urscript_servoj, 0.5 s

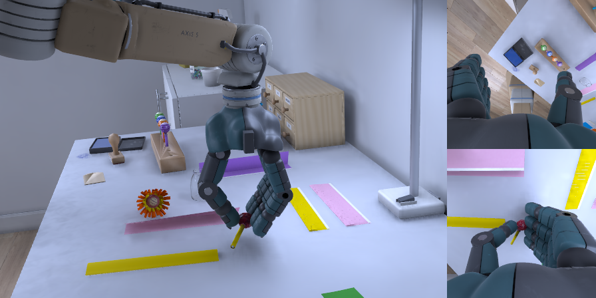R joints -9 67 80 70 -79 36, 312 -659 62, -3 3 -100, 67 -74 -4, 15, tips 0 -23 180, 43 18 183, 14 18 183, -14 18 183, -43 18 183. L joints 82 -3 31 14 -107 115, 679 -6 320, 0 0 -100, 0 -100 0, 156, tips 0 97 180, 43 -93 183, 14 -93 183, -14 -93 183, -43 -93 183. Torso joints 557. Camera -381 -1169 428, 75 59 -29, 60 -80 -8
servoj([-0.1608, 1.1617, 1.3963, 1.2193, -1.3706, 0.6217]) # right
rq_move(231) # right
set_thumb([0.000, -0.023, 0.180]) # right
set_index([0.043, 0.018, 0.183]) # right
set_middle([0.014, 0.018, 0.183]) # right
set_ring([-0.014, 0.018, 0.183]) # right
set_little([-0.043, 0.018, 0.183]) # right
servoj([1.4352, -0.0469, 0.5407, 0.2441, -1.8607, 2.0001]) # left
rq_move(0) # left
set_thumb([0.000, 0.097, 0.180]) # left
set_index([0.043, -0.093, 0.183]) # left
set_middle([0.014, -0.093, 0.183]) # left
set_ring([-0.014, -0.093, 0.183]) # left
set_little([-0.043, -0.093, 0.183]) # left
set_torso([0.557])

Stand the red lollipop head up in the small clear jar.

servoj([-0.2528, 1.2683, 1.7734, 1.0550, -1.1279, 1.1112]) # right
rq_move(255) # right
set_thumb([0.000, -0.017, 0.178]) # right
set_index([0.043, 0.016, 0.183]) # right
set_middle([0.014, 0.016, 0.183]) # right
set_ring([-0.014, 0.016, 0.183]) # right
set_little([-0.043, 0.016, 0.183]) # right
